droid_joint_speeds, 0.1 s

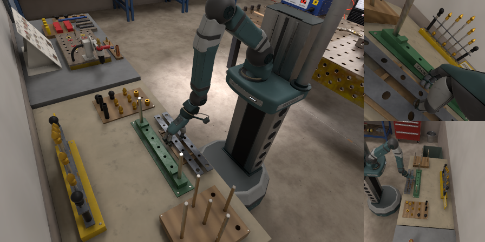R joints 3 44 135 -36 -1, 479 -5 27, 0 -1 -100, 100 -4 0, 38, tips 15 20 124, 24 73 125, 6 74 125. Torso joints 628. Base. Camera 881 586 837, -43 -59 -69, -83 55 5

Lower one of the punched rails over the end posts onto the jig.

[0.00, 0.00, 0.00, 0.00, 0.00, 0.60, 0.000, 0.001, 0.010, 0.000, 0.000, 0.000, 0.000, 0.000, 0.000, 0.000, 0.000, 0.000, 0.00]
